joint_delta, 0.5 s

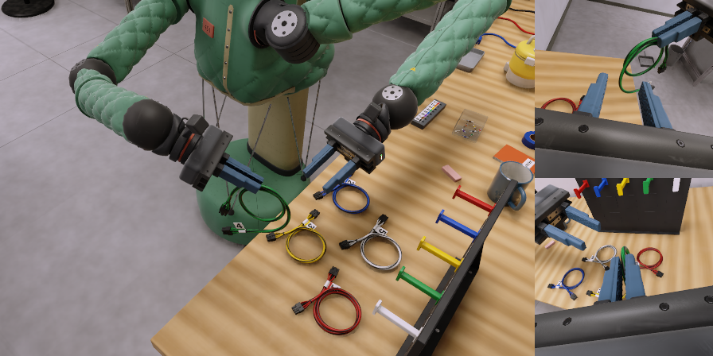R joints 82 -21 -64 67 -71 58 -39, 582 610 257, -42 81 -41, 89 46 0, 6. L joints 50 136 -61 131 13 6 -85, 475 673 238, 94 -9 -34, -9 -100 -1, 42. Torso joints 464. Camera 943 985 826, -50 -47 -73, -70 71 1

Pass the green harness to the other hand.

R500500500500500500500494 L409514565499484468499500
